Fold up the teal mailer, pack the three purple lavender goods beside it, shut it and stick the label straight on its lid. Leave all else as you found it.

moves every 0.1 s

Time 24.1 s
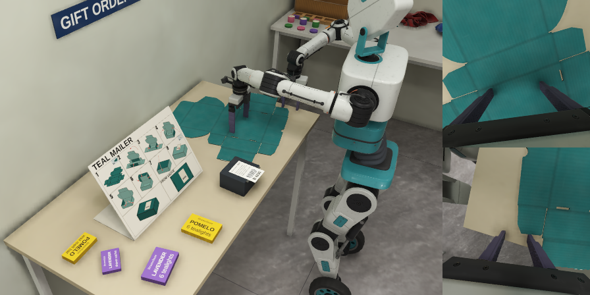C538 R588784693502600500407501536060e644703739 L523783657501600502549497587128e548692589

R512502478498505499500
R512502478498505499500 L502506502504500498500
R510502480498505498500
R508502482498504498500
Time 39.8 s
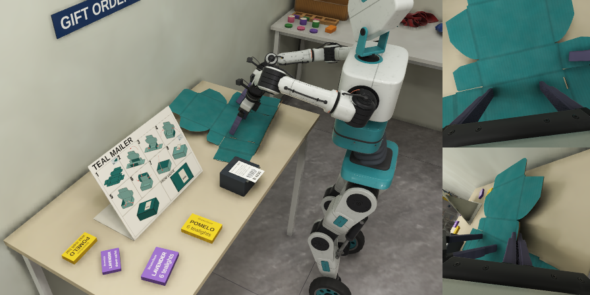C538 R523778695437557447502569573003e638729730 L521783654467593515542500591128e545682578

R507495493503482528500
R509494492505478527500
R511494490507474527500
R512493489509472527500
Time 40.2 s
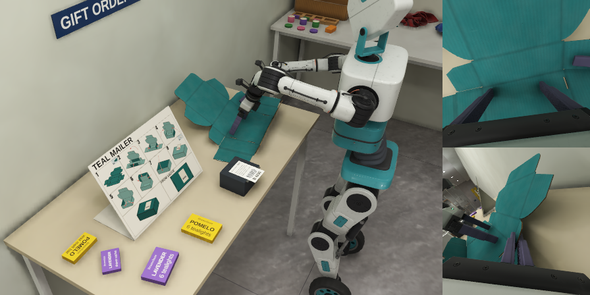C538 R526777695432534435458555572007e644741726 L521783654468593515543500591128e545682578

R512493489512469526500
R510493489515468526500
R509494490517468526500
R508495489518469525500
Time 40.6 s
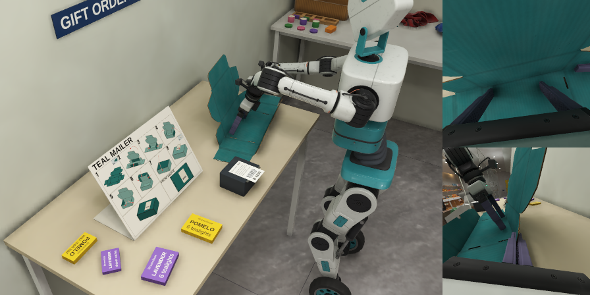C538 R530777694449526418420519556003e633741719 L521782654469593518543497590127e545682577

R506496489516473519500
R504495489514477513500
R503494489511483508508
R501494490507489504500
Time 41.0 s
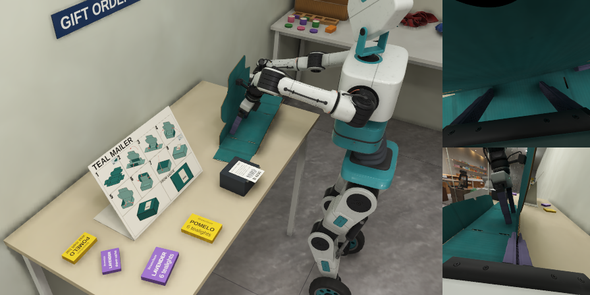C538 R532777693462530413408497539003e616732713 L522782653470594518545497589127e544682576

hold
hold
R499501497502499499500
R499500495502502499500
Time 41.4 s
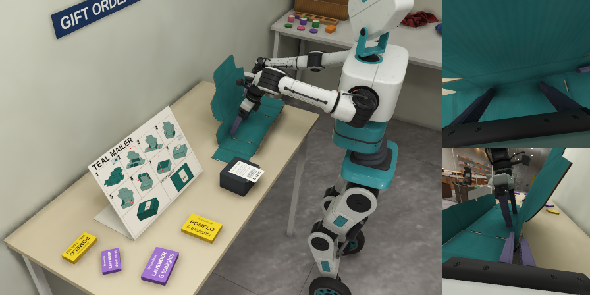C538 R532776691465532412407495535011e615731712 L522783653469594516545500590128e545682578

R501499494501504499500
R501496491500505499500
R497492484
R492488477499500499500
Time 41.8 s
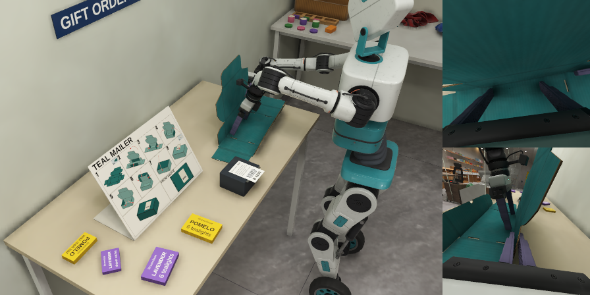C538 R531773687459535416410495542011e628737719 L522783653469594515545500590128e545682578

R488486473498499497500
R487487474497499496489
R490491482
R495496493
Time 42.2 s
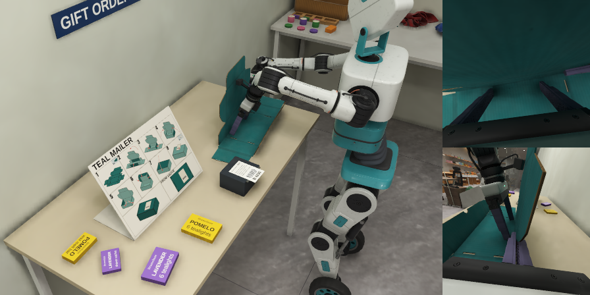C538 R528770680461535415409500542003e626737718 L522783653469594515544500590128e545682578

R495496494
R494496495
R494496495
R494496495499500501500
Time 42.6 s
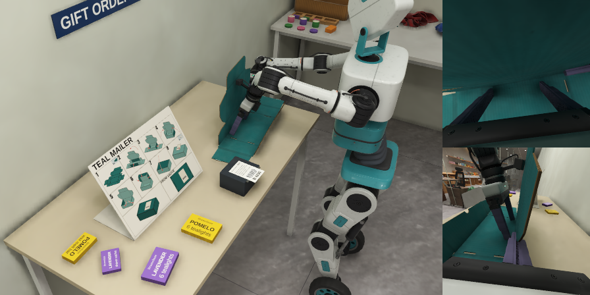C538 R527770680462535415409501541002e624736717 L521783653469594515544500590128e545682578

hold
hold
L501505501500501499460
L502496498499501499460
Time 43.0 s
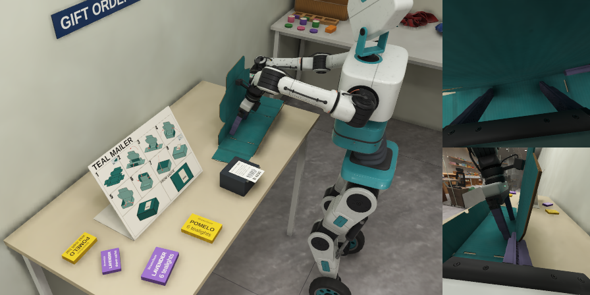C538 R527770680463535414409502541002e624736717 L521783653469594515543500590128e545682578

L504485483498499496460
L504475464498497495500
L504478453498497495460
L504486449498498495460
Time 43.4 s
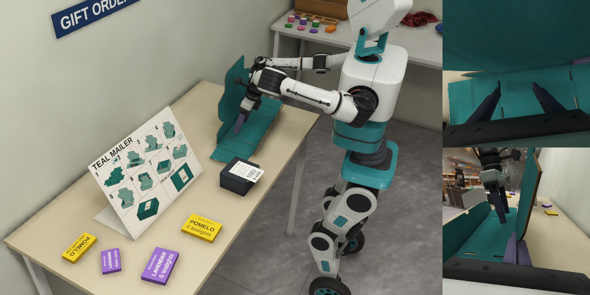C538 R526769679462535414409501541002e624736717 L523774637475596512541500591088e544676565

L504494448498499497460
L505498447499500499460e501501448
L505500447499500500460e503507445
L504500447499500500460e507513442
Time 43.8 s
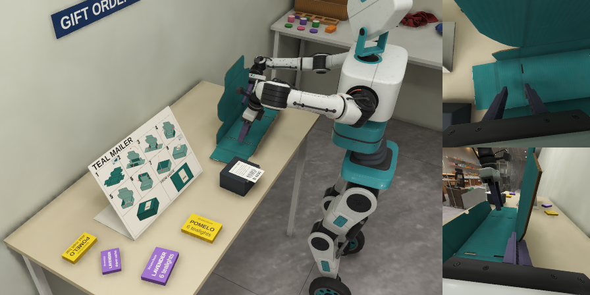C538 R526769679462535414409501541002e624736717 L525773614476596511541500591044e544675542

L506501448500500499460e512514443
L511502450500500499467e516519445
L523503459499499500500e516517456
L536506471e513510470
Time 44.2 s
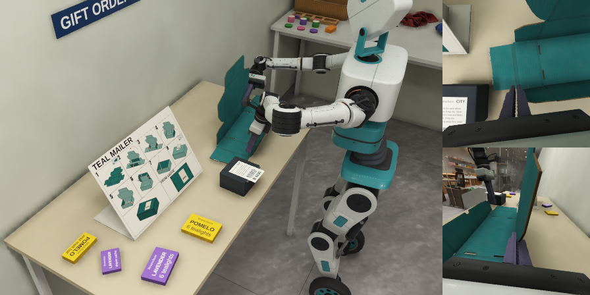C538 R526769679462535414409501541002e624736717 L532774595476596511540499592005e550683518

L543509486499500500500
L542511500
L530515520
L514516535
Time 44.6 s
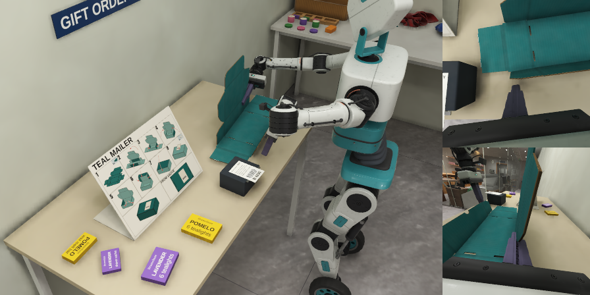C538 R526769679462535414409501541002e624736717 L547779598476596511540500592000e549685521

L491507527
L472496511
L465491508e501494500
L467492515e498493510
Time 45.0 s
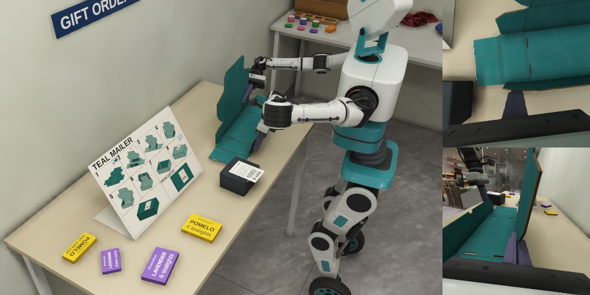C538 R526769679461534415409501542002e624736717 L537778605477597510540500592000e545684529

L472494524e494496521
L479496530e493497528
L489497535
L498498537
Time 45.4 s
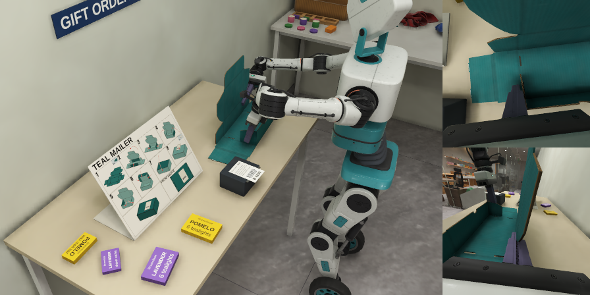C538 R526769679460534415409501542002e624737717 L529777616477597510540500592000e543683540

L508497535
L517496536
L523497533
L525498530
